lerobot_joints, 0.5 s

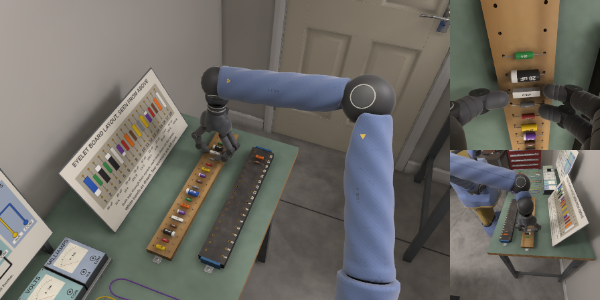R joints -18 135 -1 89 -61 53 -65, 665 -680 880, -1 20 -98, -100 9 3, 42, tips 0 -33 159, 15 33 160, -15 30 160. Torso joints 354. Base. Camera 232 147 1945, 28 -60 -75, -91 -42 0
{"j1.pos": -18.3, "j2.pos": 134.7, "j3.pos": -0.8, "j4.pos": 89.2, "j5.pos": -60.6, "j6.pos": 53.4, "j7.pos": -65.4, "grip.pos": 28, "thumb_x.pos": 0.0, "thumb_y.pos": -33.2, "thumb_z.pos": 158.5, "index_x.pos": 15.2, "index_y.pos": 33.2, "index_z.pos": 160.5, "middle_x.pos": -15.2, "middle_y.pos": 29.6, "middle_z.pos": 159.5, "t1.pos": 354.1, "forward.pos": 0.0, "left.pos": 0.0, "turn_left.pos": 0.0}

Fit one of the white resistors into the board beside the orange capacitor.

{"j1.pos": -14.9, "j2.pos": 136.1, "j3.pos": -3.1, "j4.pos": 88.6, "j5.pos": -63.6, "j6.pos": 56.0, "j7.pos": -68.9, "grip.pos": 18, "thumb_x.pos": 0.0, "thumb_y.pos": -30.1, "thumb_z.pos": 157.7, "index_x.pos": 15.2, "index_y.pos": 28.9, "index_z.pos": 159.7, "middle_x.pos": -15.2, "middle_y.pos": 29.5, "middle_z.pos": 159.6, "t1.pos": 353.3, "forward.pos": 0.0, "left.pos": 0.0, "turn_left.pos": 0.0}
